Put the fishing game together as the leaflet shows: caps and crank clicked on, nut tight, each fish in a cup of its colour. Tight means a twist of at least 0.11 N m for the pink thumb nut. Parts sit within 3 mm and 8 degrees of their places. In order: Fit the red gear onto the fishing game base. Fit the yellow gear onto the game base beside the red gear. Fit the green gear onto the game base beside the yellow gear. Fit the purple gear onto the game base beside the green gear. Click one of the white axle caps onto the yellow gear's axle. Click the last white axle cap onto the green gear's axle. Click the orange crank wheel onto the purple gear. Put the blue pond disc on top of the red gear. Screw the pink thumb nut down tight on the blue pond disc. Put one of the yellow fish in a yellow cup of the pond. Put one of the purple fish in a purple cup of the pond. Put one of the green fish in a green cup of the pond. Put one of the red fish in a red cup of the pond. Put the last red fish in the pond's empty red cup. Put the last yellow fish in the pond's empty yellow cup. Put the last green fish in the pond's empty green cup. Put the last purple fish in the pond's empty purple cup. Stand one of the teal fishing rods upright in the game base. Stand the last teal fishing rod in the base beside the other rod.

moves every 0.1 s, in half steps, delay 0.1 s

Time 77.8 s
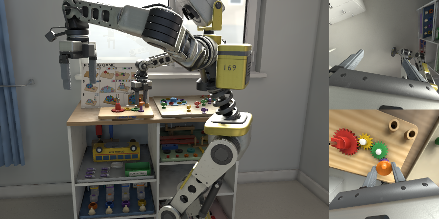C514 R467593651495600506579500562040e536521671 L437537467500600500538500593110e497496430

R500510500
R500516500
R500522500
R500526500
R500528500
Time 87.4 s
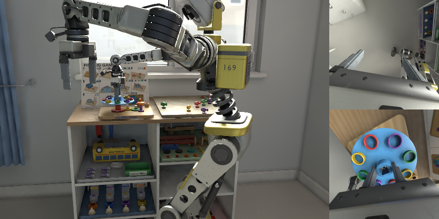C514 R435588653500600500506500600041e506523651 L437537467500600500538500593110e497496430

hold
hold
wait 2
R499500502
R499504502499498502500
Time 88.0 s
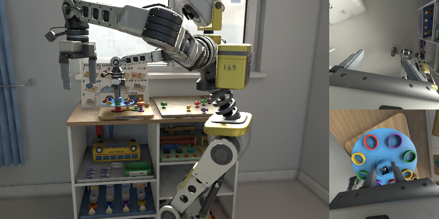C514 R435589653500600500506500600041e506524650 L437537467500600500538500593110e497496430

R500508500
R502512501500500500500
R501514498
R501512498
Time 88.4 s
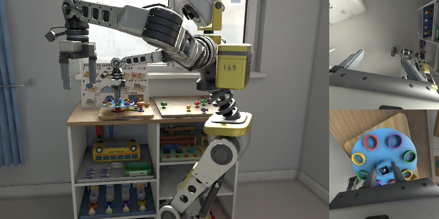C514 R435591653499600499506501600041e506525650 L437537467500600500538500593110e497496430

R500508500
hold
hold
R500500500500500500515
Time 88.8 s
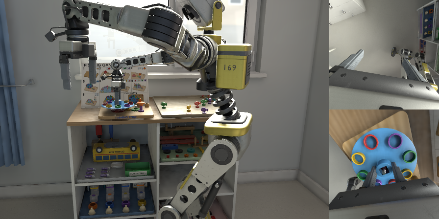C514 R435593653500600500506500600041e506525650 L437537467500600500538500593110e497496430

hold
hold
hold
R500498500
R500488500
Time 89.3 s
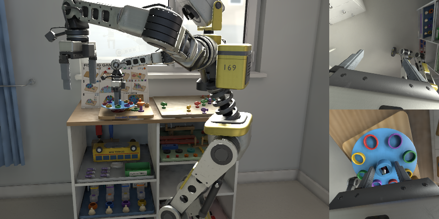C514 R435593653500600500506500600056e506525650 L437537467500600500538500593110e497496430

R504472500500498500500
R525456502500488500500
R553448503500474500500
R583456503500460500500
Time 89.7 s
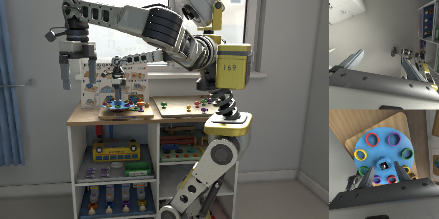C514 R437587653500600500502500600056e509523654 L437537467500600500538500593110e497496430

R607468503500448500486e601476573
R621480503500442500500e606478564
R625488503499438497500
R630494504499436497500
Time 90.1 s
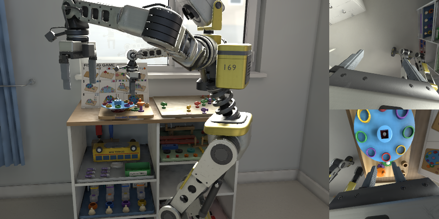C514 R458580654499600500466499594042e529517669 L437537467500600500538500593110e497495430

R633496503499434497500
R634496504499434497500
R634498504498434499500
R633502503498434499500
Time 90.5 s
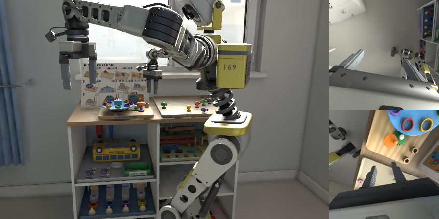C514 R487578655499600500426499567042e556516676 L437537467500600500538500593110e497495430

R628506503499436497500
R618512504501442498500
R607520503501448498500
R583530503499460497500e580496467
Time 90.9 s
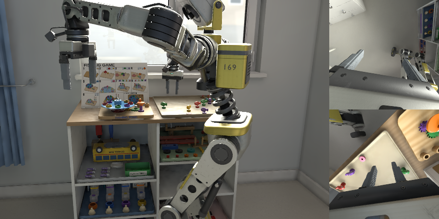C514 R514579656499600500404499526042e584515673 L437537467500600500538500593110e497495430

R556534502499472497500e550500477
R528532501e523500491
R510524499500496500500e503500499
R503512499e499500502
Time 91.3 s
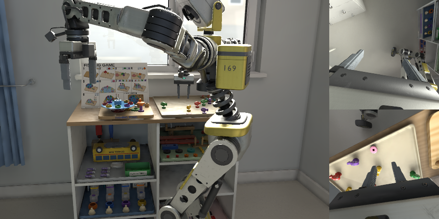C514 R528586656500600500400500504042e597514667 L437537467500600500538500593110e497496430

R499504502500500500500e499500502
Re499500502
R500500500
B498500501
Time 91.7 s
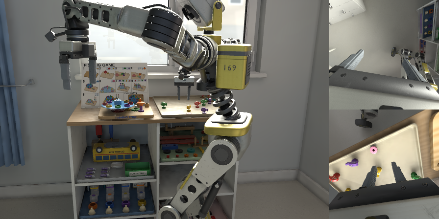C514 R528588656500600500400500504042e597514668 L437537467500600500538500593110e497496430

B490500508
B475500519
B462499529
L505498496 B457499532
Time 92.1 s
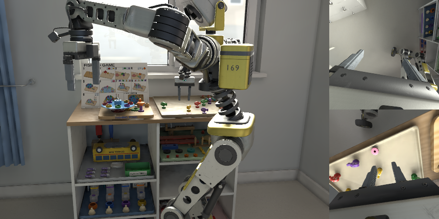C514 R529588654500600500400500501042e598514667 L443537462501600500535500594110e505496427

B463499528
B477499518
hold
L495502504
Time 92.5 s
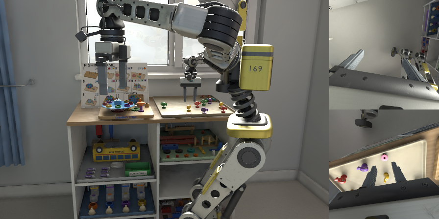C514 R536587646500600500400500493042e603514665 L466537448500600500528500596110e530496418

hold
hold
hold
hold
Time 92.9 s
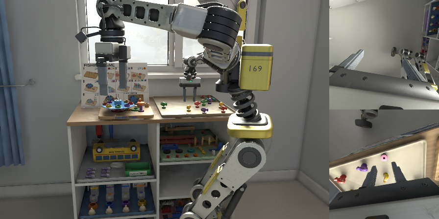C514 R535588646500600500400500493042e602514665 L465537448500600500528500596110e529496418

R500510500
R500520500
R500536500
R498550499
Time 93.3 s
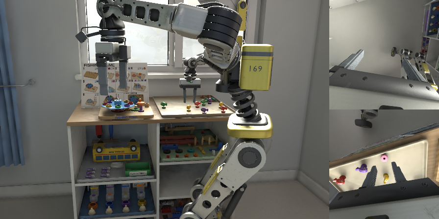C514 R535590646500600500400500493042e602514665 L465537448500600500528500596110e529496418

R501552498
R501544498
R500530500
R500518500
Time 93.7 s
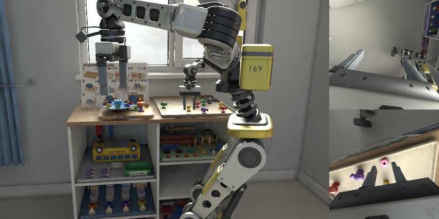C514 R535600646500600500400500493042e597515667 L465537448500600500528500596110e529496418

hold
R500502500
hold
hold
hold
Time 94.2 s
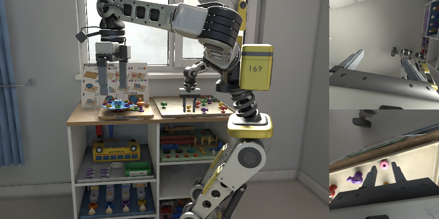C514 R535603646500600500400500493042e596516667 L465537448500600500528500596110e529496418

hold
R497500501
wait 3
R500508500
R500518500
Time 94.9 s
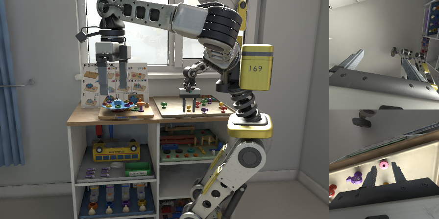C514 R535603646500600500400500493042e596516667 L465537448500600500528500596110e529496418

R500522500
R500518500
hold
R500502500
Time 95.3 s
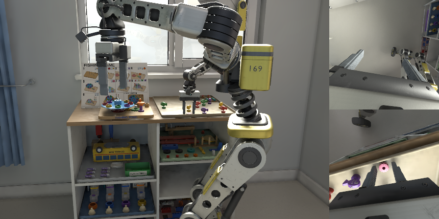C514 R535607646500600500400500493042e594516668 L465537448500600500528500596110e529496418

hold
R500500500500498500494
hold
R500500500498500499494
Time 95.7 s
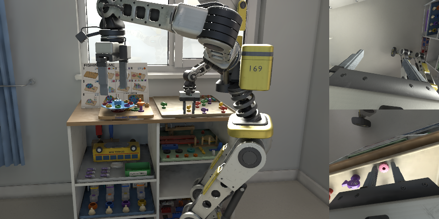C514 R535607646500600500400500493036e594517668 L465537448500600500528500596110e529496418

hold
R500500500500500500494
hold
R500500500500500500494
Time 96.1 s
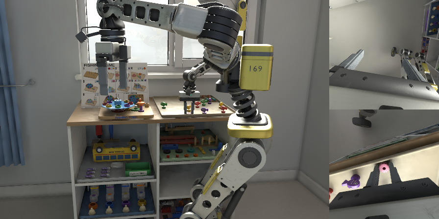C514 R535607646500600500400500493027e594517668 L465537448500600500528500596110e529496418

hold
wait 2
R500492500
R500480500
R500462500
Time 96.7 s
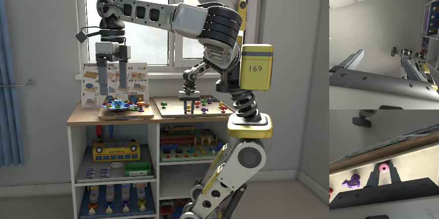C514 R535607646500600500400500493027e594516668 L465537448500600500528500596110e529496418

R500450500
R500450500
R500456500
R500470500
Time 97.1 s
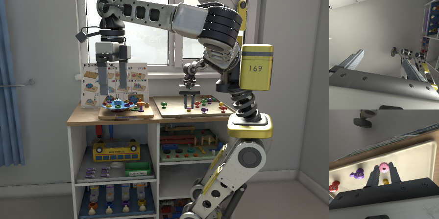C514 R535597646500600500400500493027e598515667 L465537448500600500528500596110e529496418

R501482498
R500492500
hold
hold
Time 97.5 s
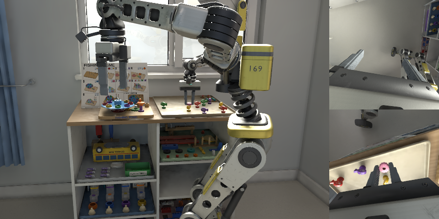C514 R535592646500600500400500493027e600514666 L465537448500600500528500596110e529496418

B500500505
B500500519
R498500499 B500500537
L501500498 B500500551
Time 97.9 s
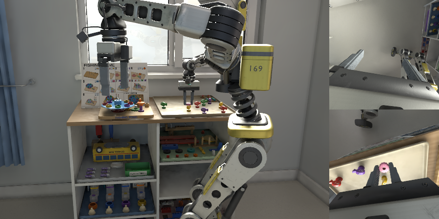C514 R532592645500600499400500490027e597514667 L467537446500600500525500597110e532496417

B500500555
L501500498 B500500550
B500500537
B500500518
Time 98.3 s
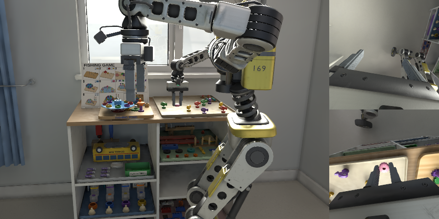C514 R516592638500600500403500475027e577514669 L483537431500600500510500599110e552496413

L499500502
R502500501 L498500503
hold
hold
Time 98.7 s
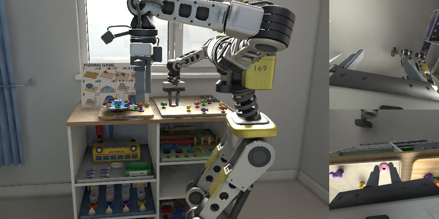C514 R513592636500600500404500472027e573514669 L486537428500600500507500600110e555496412

hold
R489498503500498500500
R473494505500494500500
R450488511500490500500
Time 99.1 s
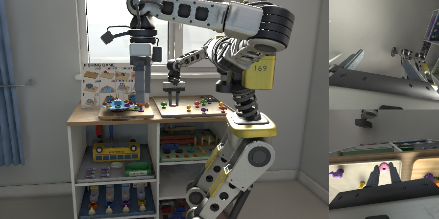C514 R512592636500600500404500471027e572514669 L486537428500600500507500600110e555496412

R428482516500486500500
R405478520500482500500
R388474524502478501500
R381472527502476501500
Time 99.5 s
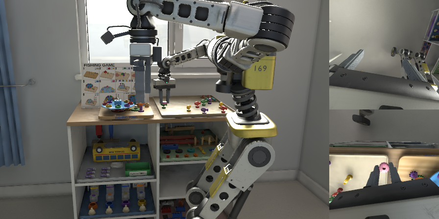C514 R497588639501600499408500462027e560516670 L486537428500600500507500600110e555496412

R380472526500476500500
R380472526500476500500e404502475
R381472527501476503500e404496468
R383476528501478503500e405496459
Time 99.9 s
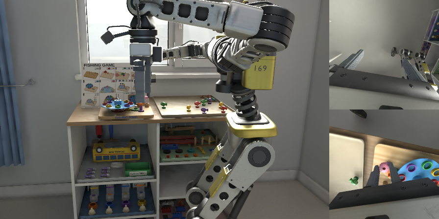C514 R471582645501600499416501445027e539518666 L486537428500600500507500600110e555496412

R389482527502478501500e404500449
R398490523502480501500e409498442
R409498521503482502500
R427510518503486502500
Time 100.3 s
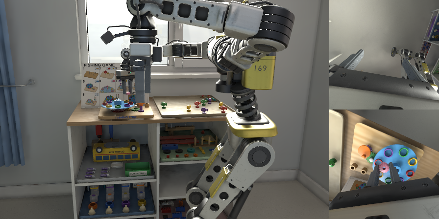C514 R447578650501600499427500432027e518518655 L486537428500600500507500600110e555496412

R448524515502490501500
R473530509
R492524505
R501514503
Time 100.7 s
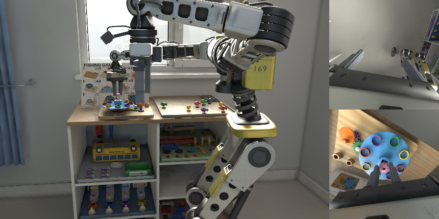C514 R435582653501600499432500427027e505520643 L486537428500600500507500600110e555496412

hold
hold
hold
R499500502
R499502502
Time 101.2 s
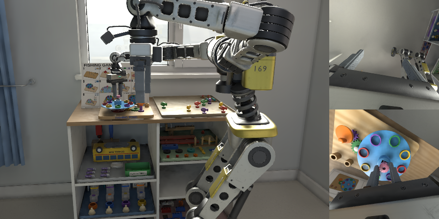C514 R435584653500600500432500427027e505521643 L486537428500600500507500600110e555496412

R500506500
R500510500
R500512500
R500510500
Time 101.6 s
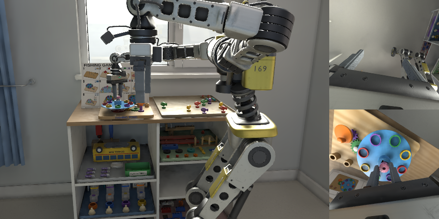C514 R435585653500600500432500427027e505521642 L486537428500600500507500600110e555496412

hold
hold
R500502500500518500500
R500502500500542500500
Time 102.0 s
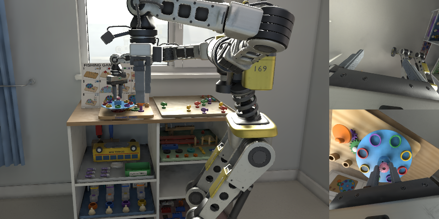C514 R435586653500600500432500427027e505522642 L486537428500600500507500600110e555496412

R500502500500572500500
R500502500500596500500
R500502500500608500500
R500502500500610500500
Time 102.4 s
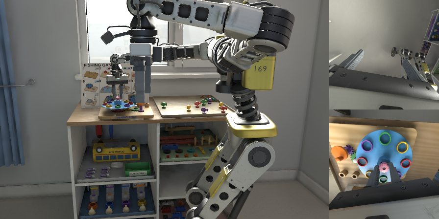C514 R435586653500600500405500469027e505522642 L486537428500600500507500600110e555496412

R500502500500610500500
R500502500500610500500
R501502498500612500500
R501502498500612500500
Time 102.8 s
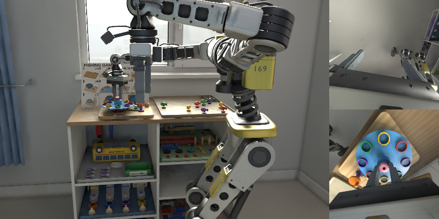C514 R435586653500600499413500550027e505522643 L486537428500600500507500600110e555496412

R501502498500610500500
R501502498500610500500
R501502498500612500500
R501502498500612500500
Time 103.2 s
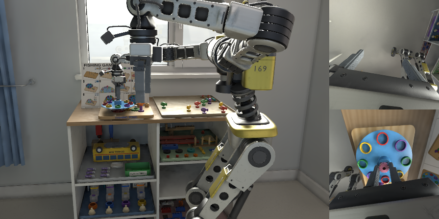C514 R435586653499600500479500598027e506522643 L486537428500600500507500600110e555496412

R501502498500610500500
R499502497500610500500
R499502497500610500500
R499502497500610500500
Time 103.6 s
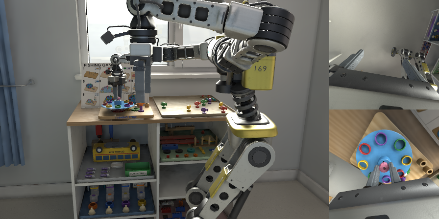C514 R435586653499600501559500581027e506522643 L486537428500600500507500600110e555496412

R499502497500612500500
R498502499500612500500
R498502499500610500500
R498502499499610502500
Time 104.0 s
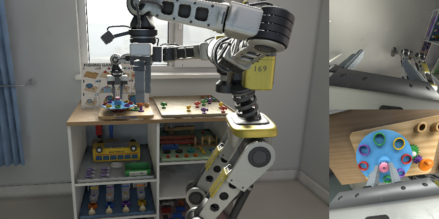C514 R435586653500600501600500509027e506522643 L486537428500600500507500600110e555496412

R498502499499610502500
R498502499500610500500
R498502499500604500500
R498502499499594502500
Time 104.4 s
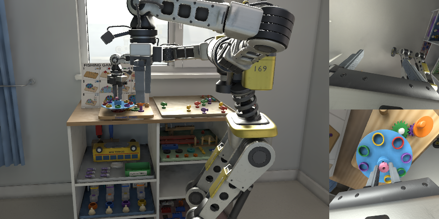C514 R435586653500600501574500433027e505523642 L486537428500600500507500600110e555496412

R498502499499570502500
R498502499500542500500e499492497
R498502499500520500500
hold
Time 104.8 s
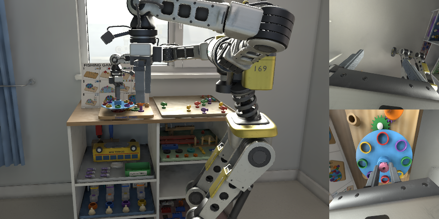C514 R435586653501600501529500404027e505522642 L486537428500600500507500600110e555496412

hold
R498502499500500500512
hold
hold
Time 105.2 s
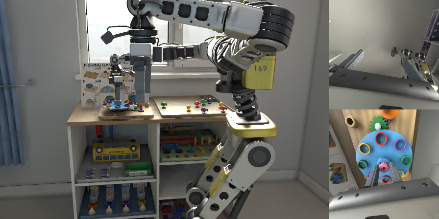C514 R435586653501600500526500404039e505522642 L486537428500600500507500600110e555496412

hold
R501498503500496500500
R501498503500480500500
R500500500500460500500
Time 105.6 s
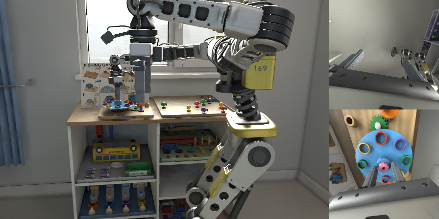C514 R434586653501600501527500404039e505522642 L486537428500600500507500600110e555496412

R500500500500432500500
R500500500500406500500
R500500500500394500500
R500500500498392499500
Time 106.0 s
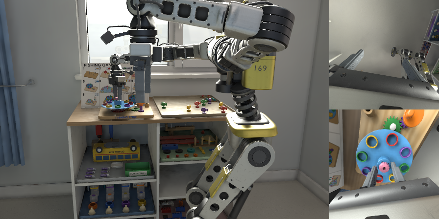C514 R434586653500600501570500428039e505522642 L486537428500600500507500600110e555496412

R500500500498392499500
R500500500500392500500
R500500500500392500500
R500500500500390500500
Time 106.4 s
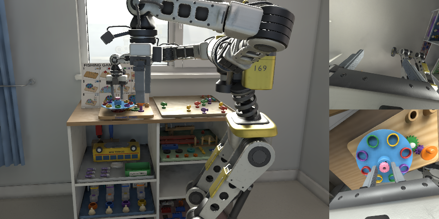C514 R434586653500600500600500502039e505522642 L486537428500600500507500600110e555496412

R500500500500390500500
R500500500500392500500
R500500500500392500500
R500500500500392500500
